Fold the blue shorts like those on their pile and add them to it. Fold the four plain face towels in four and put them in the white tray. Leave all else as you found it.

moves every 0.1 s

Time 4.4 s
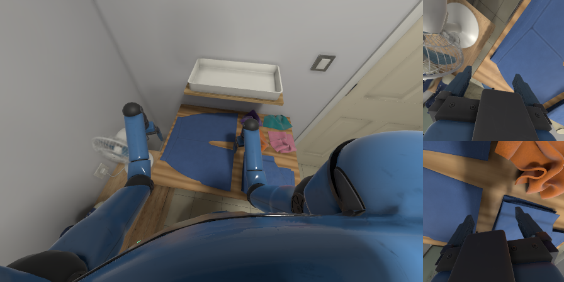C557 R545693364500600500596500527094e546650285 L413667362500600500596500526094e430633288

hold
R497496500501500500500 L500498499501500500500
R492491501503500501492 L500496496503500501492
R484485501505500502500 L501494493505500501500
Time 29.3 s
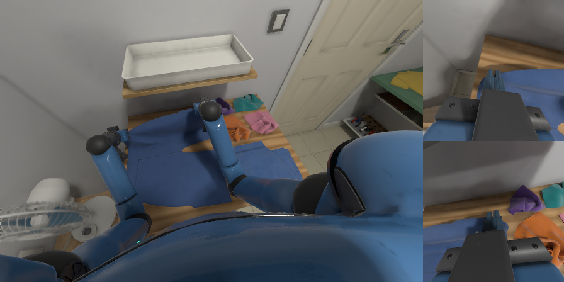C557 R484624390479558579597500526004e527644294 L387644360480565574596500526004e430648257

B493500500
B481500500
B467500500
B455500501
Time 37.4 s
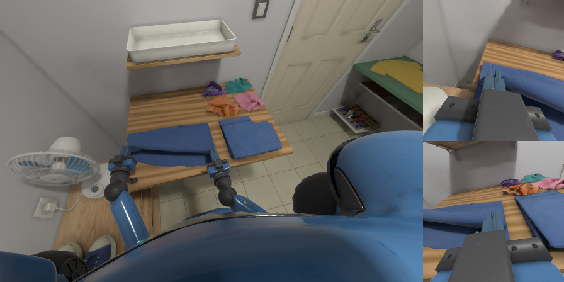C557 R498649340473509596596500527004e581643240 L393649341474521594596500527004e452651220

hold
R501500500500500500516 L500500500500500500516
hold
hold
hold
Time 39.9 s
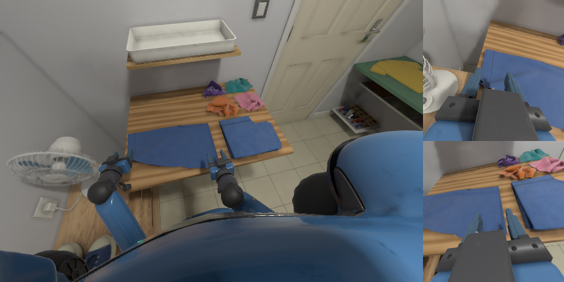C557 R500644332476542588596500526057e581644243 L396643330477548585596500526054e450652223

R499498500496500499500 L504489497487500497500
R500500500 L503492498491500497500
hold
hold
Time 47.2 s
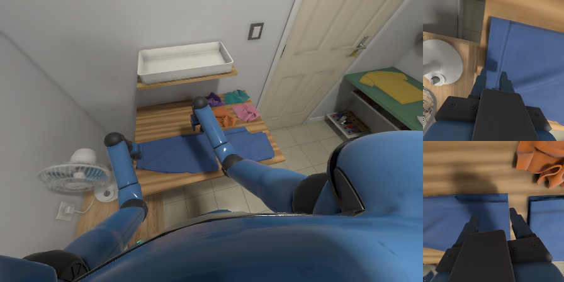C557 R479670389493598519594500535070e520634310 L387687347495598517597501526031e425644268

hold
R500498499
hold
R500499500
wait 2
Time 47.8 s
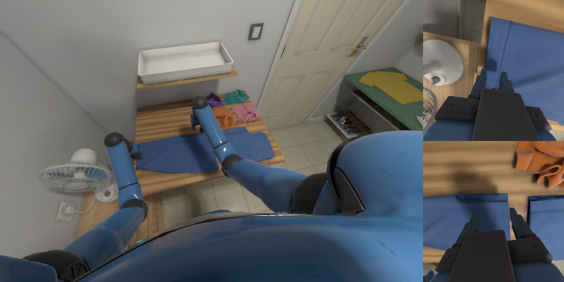C557 R479670389493598519594500535070e520634310 L387687347495598517597501526031e426644267

R505499499 L500500501499500499500
R511499497 L499500502499500499504
R519500495501501501500 L499500503499500499500
R527500493502501501500 L499500503499500498508
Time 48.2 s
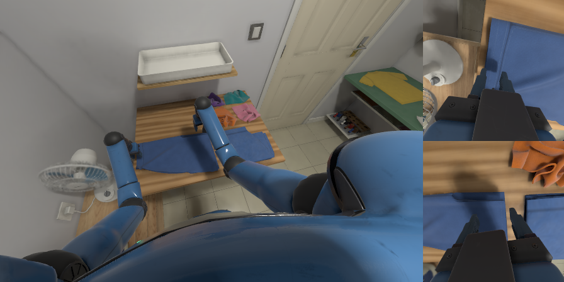C557 R484669388493598520594500534070e523636308 L387688348496599516597500526035e425643269

R534499491502501500500 L499500504499500498500
R538499490502501500500 L498501505498500498505
R539500490502502501500 L498502505498500498500
R540500490502502501500 L498502504498500498505
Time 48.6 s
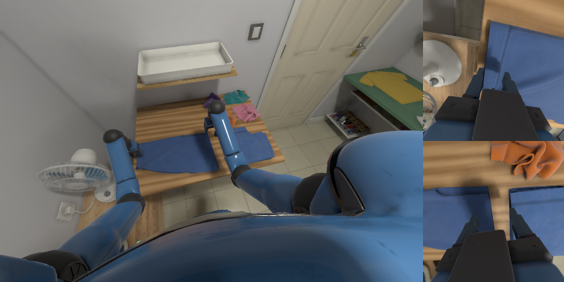C557 R499669384492597524595500532070e531642301 L386689350500599513597497526044e422641273

R540499490502501500500 L499502503498500497500
R539499490502501500500 L499503503498500497504
R539499490502502500500 L499503503499499498500
R540499490502502500500 L500504501499499498503
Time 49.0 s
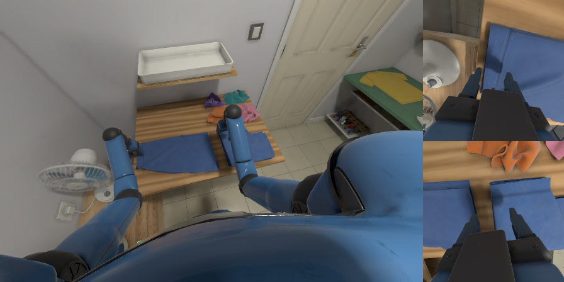C557 R517669380491596527595500530070e539647294 L385690352503599511596494527053e421639275

R540500490502501500500 L500504500498500498500
R540500490502501501500 L500504500
R540499490 L500506500499500499500
R540499490502502500500 L500507500
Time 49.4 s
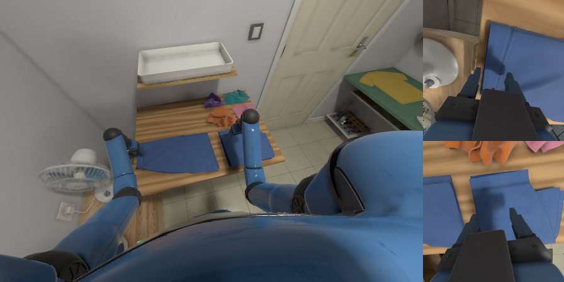C557 R535669376490595530596501529070e545649287 L385692352506599508596492527056e420638277

R537500490502502500500 L500507500
R532499492 L501507500
R524499494501501500500 L501506500
R517500496501501500500 L500504500
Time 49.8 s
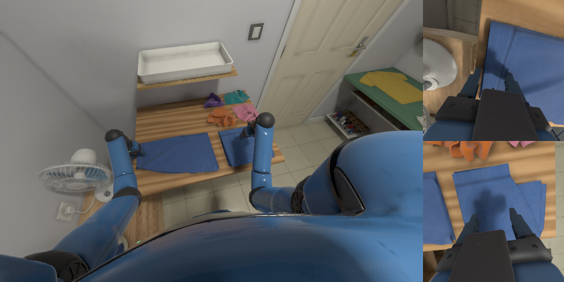C557 R549668372491594532596500527070e548650283 L386695352506599508596492527056e419638277

R509500497
hold
L500500500
hold
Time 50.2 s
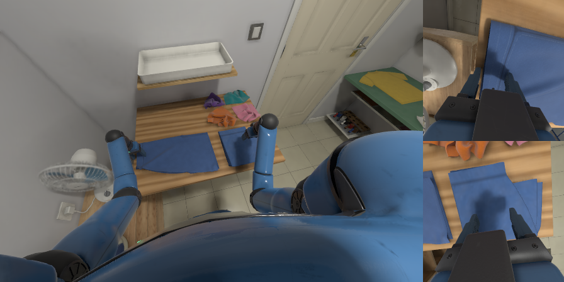C557 R552669372491594533596500527070e549650282 L386696352506599508596492527056e420638277

L500500500
hold
L500501500
L500502500
hold
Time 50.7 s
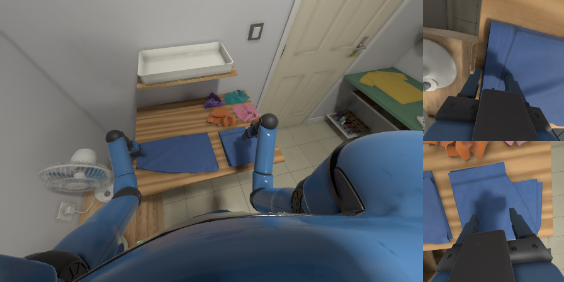C557 R551669372491594533596500527070e549650282 L386697352506599508596492527056e420638277

hold
L500501500
hold
hold
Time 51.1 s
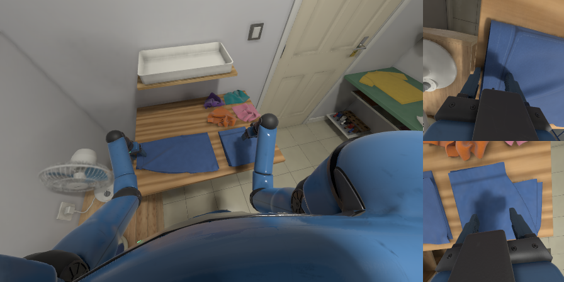C557 R551669372491594533596500527070e549650282 L386697352506599508596492527056e420638277

L500501499
L500501499500500500494
L501501500
L502501501500500500489
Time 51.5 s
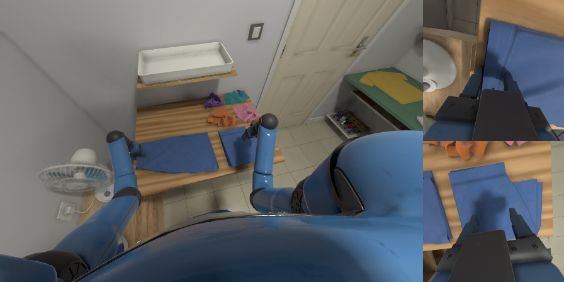C557 R551669372491594533596500527070e549650282 L386698352506599508596492527045e420638277

L502501501
L502501500500500500494
L503501500
L503502500500500500494
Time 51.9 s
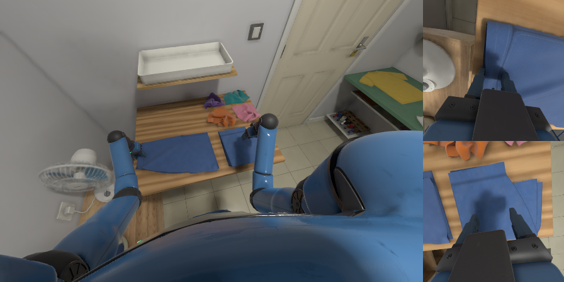C557 R551669372491594533596500527070e549650282 L387698353506599508596492527034e420638277

L502502501
L502502500500500500494
L503502500
L502502500500500500493
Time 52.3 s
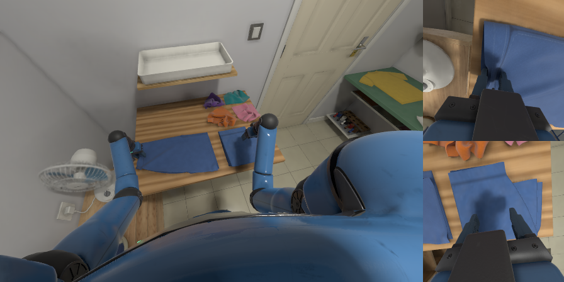C557 R551669372491594533596500527070e549650282 L388698353506599509596492527024e420638277

L503503500
L502503500500500500494
L503502500
R500500501 L502503500500500501493
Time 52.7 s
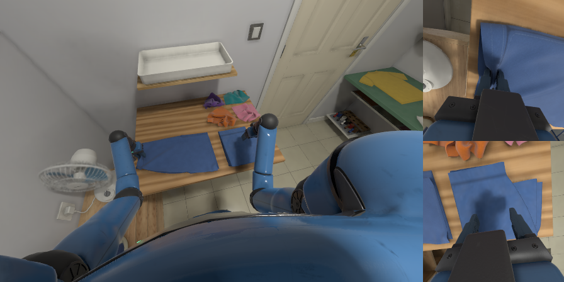C557 R551669372491594533596500527070e549650282 L389698353506599509596491527014e421639277

L502503501
L502503500499500500494
L503503500
L503503501500500500494
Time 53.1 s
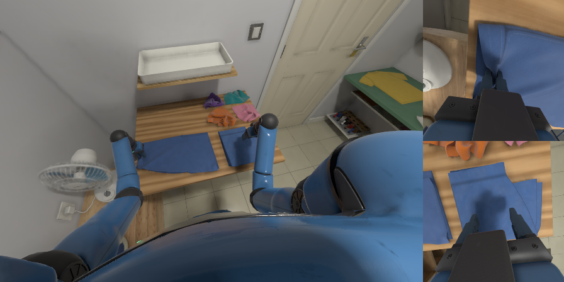C557 R552669372491594533596500527070e549650282 L390698354506599509596492527011e421639277

L502503501500500500494
L501503500500500500494
hold
L501503500
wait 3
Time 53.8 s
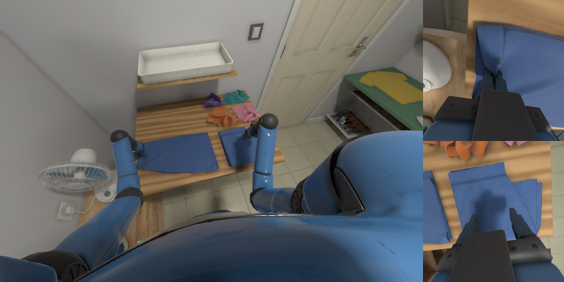C557 R552669372491594533596500527070e549650282 L390697354506599509596492527011e421639277

L501500500
L502497500500500499500
L503494500500500497500
L502490500501500496500
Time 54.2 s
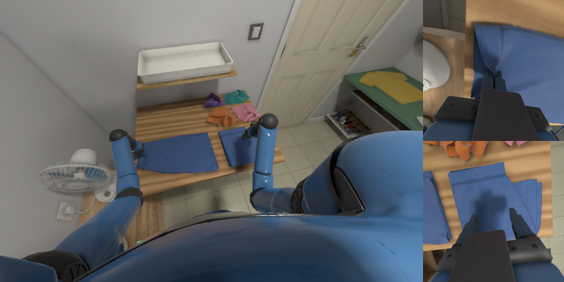C557 R552669372491594533596500527070e549650282 L391695353509599509596489527008e421639277

L503485501501500496500
L505482501501501496500
L505481501
L506482500501500499500
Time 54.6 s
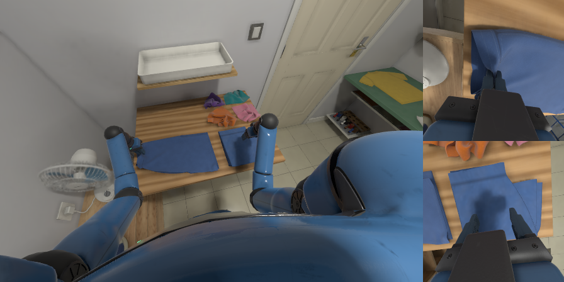C557 R552669372491594533596500527070e549650282 L393688354513599511595484526008e421638277

L507482501501499501500
L507482501501500503500
L507482501501500503500
L508483501501500503500
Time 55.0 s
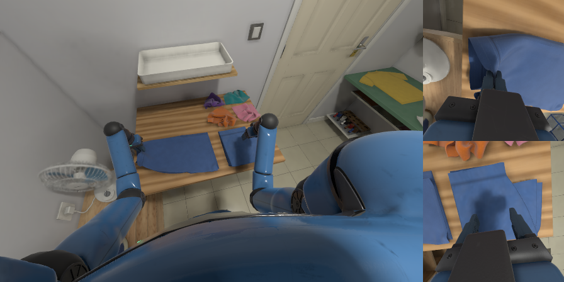C557 R552669372491594533596500527070e549650282 L396680354509599513596487526008e423639276

L509484502501500504500
L510485502501500504500
L510486502501500504500
L511486502501500505500
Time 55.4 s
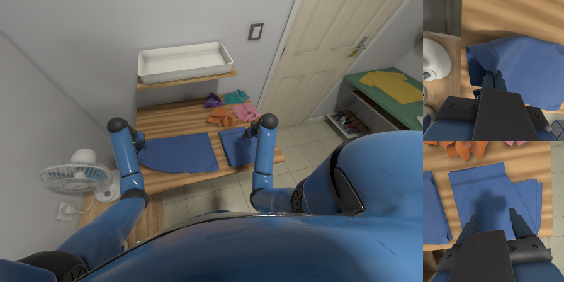C557 R552669372491594533596500527070e549650282 L400673355503599514596493526008e426640276

L511486502501500506500
L512487503501500506500
L513488503500500506500
L513489503500500506500
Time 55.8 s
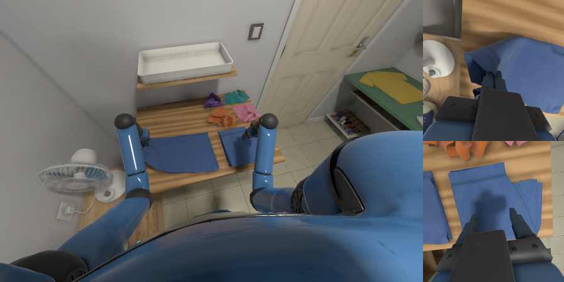C557 R552669372491594533596500526070e549650282 L406668357494599515597502526008e430640277

L512490503501500506500
L510492502501500505500
L508494501500500503500
L506496500500500502500
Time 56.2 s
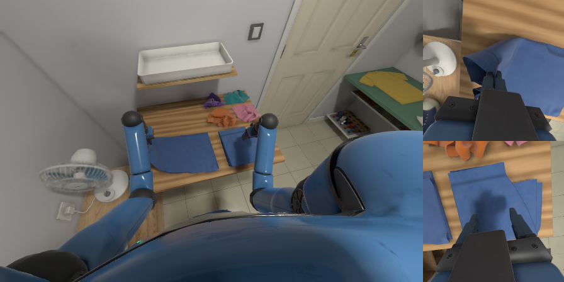C557 R552669372491594533596500527070e549650282 L410665357488598516596508526008e433640278

hold
hold
hold
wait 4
B500499500
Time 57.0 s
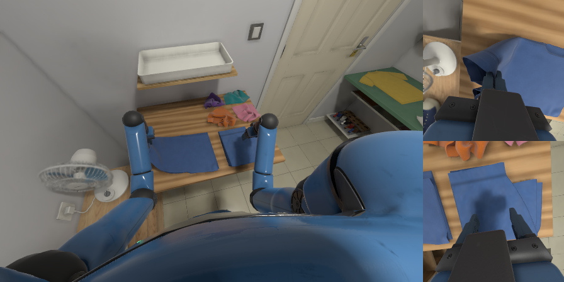C557 R552669372491594533596500527070e549650282 L410665357487598516596508526008e433641277

B500493500
B500483500
L502499501 B501473500
B501464499
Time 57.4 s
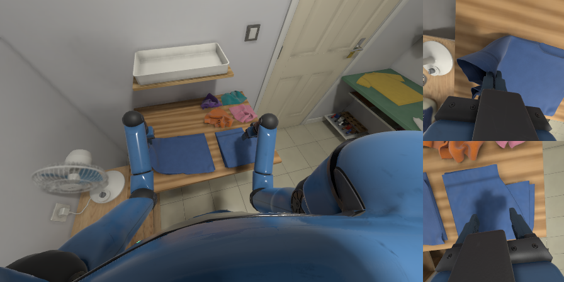C557 R552668372491594533596500526070e548650282 L411665358488598516596508526008e433641277

B501456499
B502450499
B502446500
B502442500
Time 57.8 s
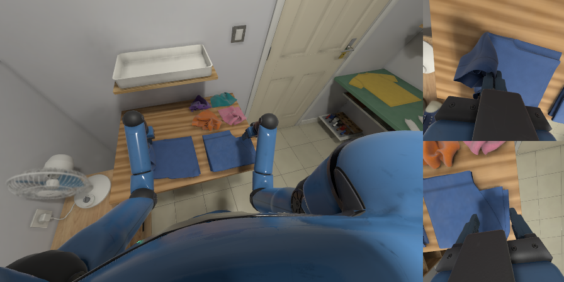C557 R552669372491594533596500527070e546650281 L411665358487598516596508526008e430640277

B502441499
B502441499
B501443499
B501447499
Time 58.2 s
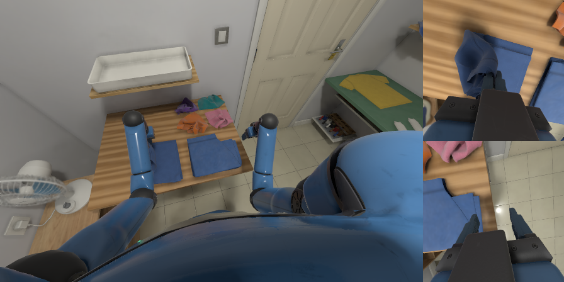C557 R551669372491594533596500527070e546650281 L410665357487598516596509526008e430640276

B502452499
B502459500
B501466500
B500475500
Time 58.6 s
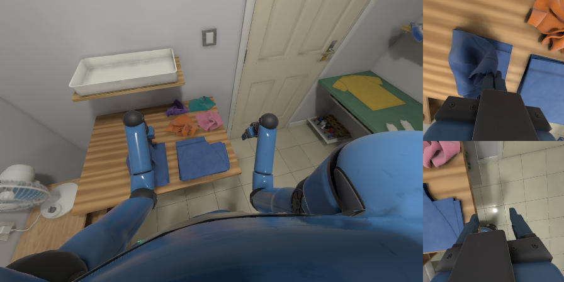C557 R551669372491594533596501527070e548650282 L410665357487598516596509526008e433640277

B500485500
hold
hold
hold
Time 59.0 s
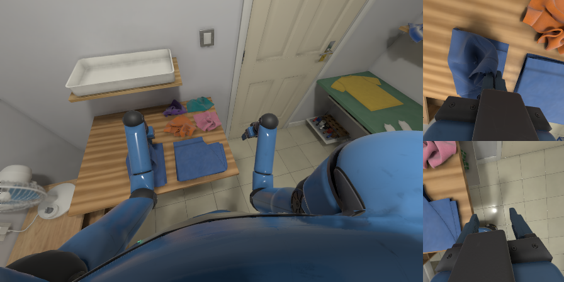C557 R551669372491594533596500527070e549650282 L410665358487598516596509526008e433641278

hold
hold
hold
hold
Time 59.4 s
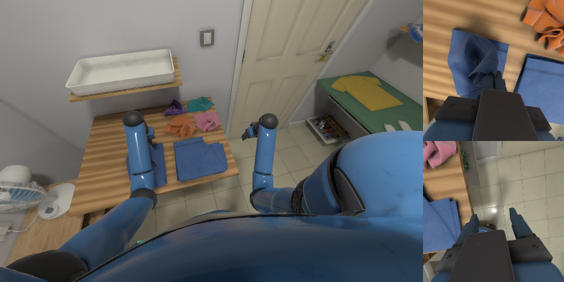C557 R551669372491594533596500526070e548650282 L410665358487598516596509526008e433640277

hold
hold
hold
hold
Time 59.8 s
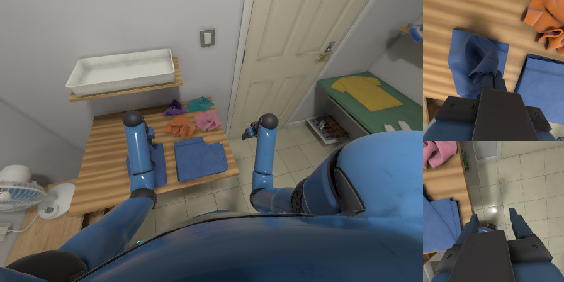C557 R552669372491594533596500527070e549650282 L411665358487598516596508526008e433641278

hold
L502500500499500502500
L503502500499500504500
L504504501498499505500
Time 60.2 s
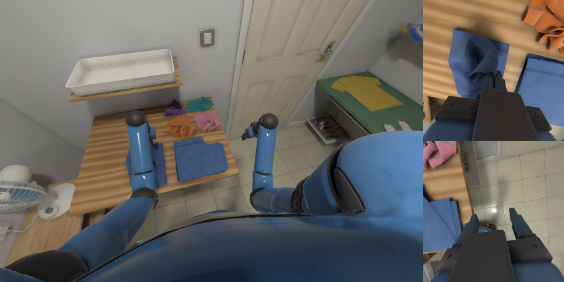C557 R552669372491594533596500527070e549650282 L411665358484598515596512526008e434641278

L505505501497499507500
L507506501496500509500
L508507501496500510500
L508508501496499511500
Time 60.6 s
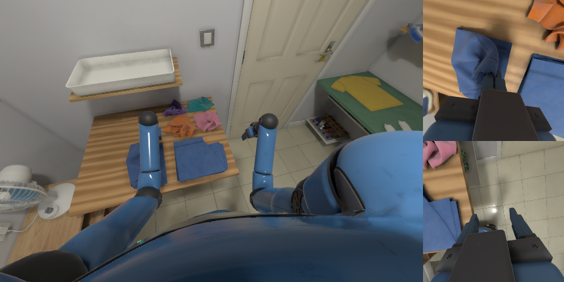C557 R552669372491594533596500526070e549650282 L414669358470595508593527526008e438640279

L508508501496499511500
L507508501496499511500
L507509501496499510500
L506510501496499510500
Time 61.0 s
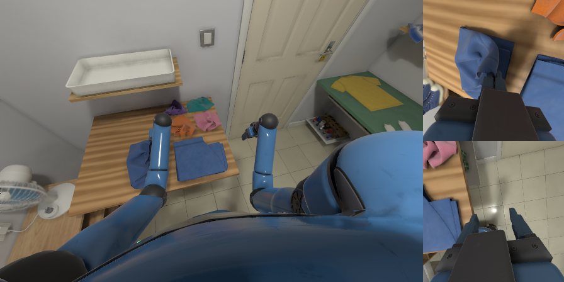C557 R552669372491594533596500526070e549650282 L417673359455589502587543525008e443639280

L506510501496499510500
L506511500495499510500
L506511500495499510500
L506511500496499511500
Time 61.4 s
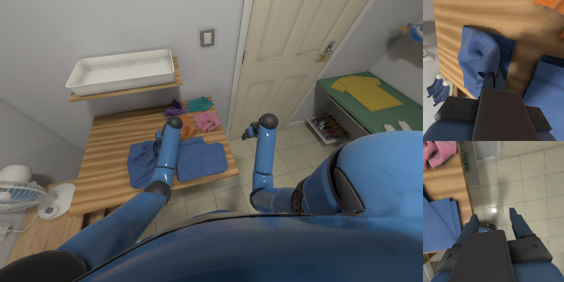C557 R552669372491594533596500526070e549650282 L420678359442581494579558523007e447638283

L506512500496499510500
L505511500496499509500
L504510501496499508500
L503507500497499506500
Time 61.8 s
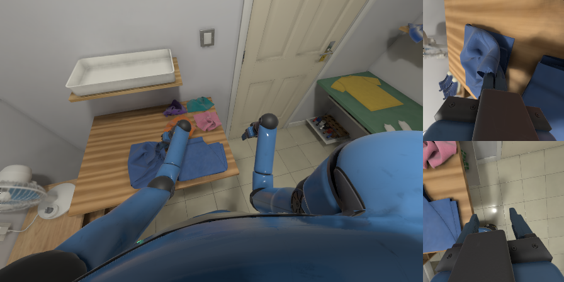C557 R552669372491594533596500526070e549650282 L422683360432572489570569520007e450635287

L502504500498500504500
hold
hold
L500500499
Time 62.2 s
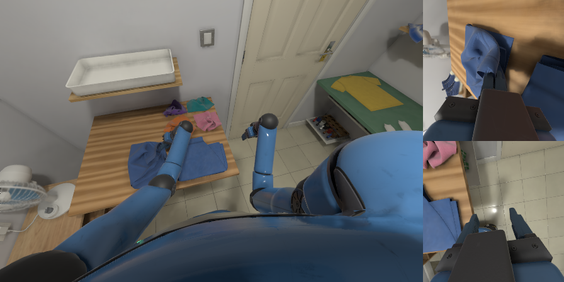C557 R552669372491594533596500527070e549650282 L422684360430570488568571519007e451633288

hold
hold
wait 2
L502501500500499502500
L504502499499499504500
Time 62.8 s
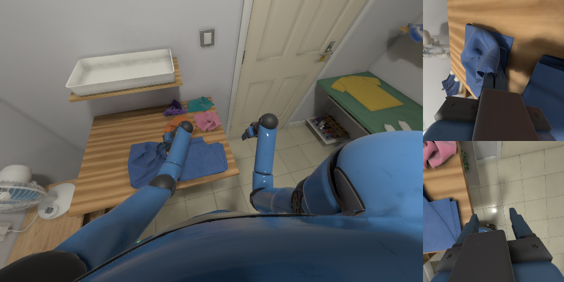C557 R552669372491594533596500527070e549650282 L423684360429570487567571519007e452633289

L506503499498500505500
L507504499498500506500
L507503499498500507500
L508503499498500507500
